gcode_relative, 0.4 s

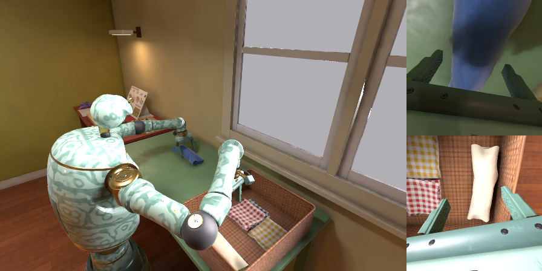R 386 -432 238, -6 -16 -99, -96 -26 10, 89. L 654 298 48, 9 -24 -97, 100 1 9, 103. Base. Camera -69 -872 819, 54 73 -43, 80 -60 0

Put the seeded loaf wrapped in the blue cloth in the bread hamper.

T2 G91 G1 X-0.1 Y-4.3 Z-22.7
